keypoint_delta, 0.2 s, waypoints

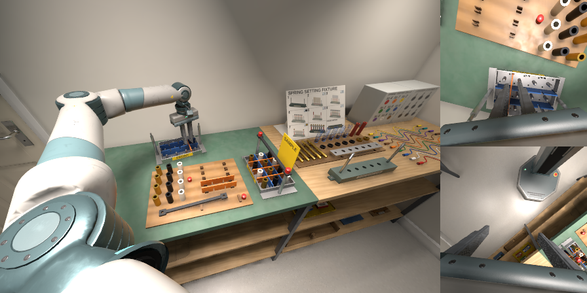R 454 273 60, 0 100 0, -80 0 60, 128. L -170 509 678, 0 100 1, -78 0 -63, 22. Base. Head 37 39. Camera 602, 0 63 78, 100 0 0

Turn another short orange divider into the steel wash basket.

R500500500500500501500500501 L521501460507500491495500504 B500500500
